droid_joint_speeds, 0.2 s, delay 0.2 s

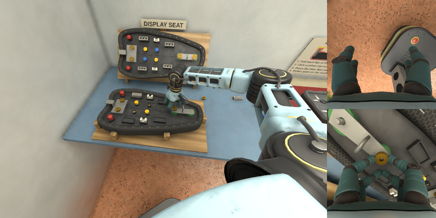R joints 73 57 -88 88 -101 73 114, 520 -314 902, 8 1 -100, -15 99 0, 22, tips 18 -19 131, 19 19 131, -19 7 127, -19 -7 127. L joints -21 28 -41 51 -163 18 -30, 64 318 485, 0 0 -100, 48 -88 0, 112, tips 19 66 131, 19 -66 131, -19 -66 131, -19 66 131. Torso joints 757. Base. Head -29 50. Camera 120 -37 1453, 56 -31 -77, -48 -88 0

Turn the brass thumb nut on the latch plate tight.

[0.01, -0.01, -0.01, -0.02, 0.18, 0.03, -2.07, 0.69, 0.000, -0.022, 0.000, 0.000, 0.022, 0.001, 0.000, 0.054, 0.010, 0.000, -0.051, 0.010, 0.00, 0.00, 0.00, 0.00, 0.00, 0.00, 0.00, 0.00, 0.000, 0.000, 0.000, 0.000, 0.000, 0.000, 0.000, 0.000, 0.000, 0.000, 0.000, 0.000, 0.000, 0.000, 0.000, 0.00, 0.00, 0.00]
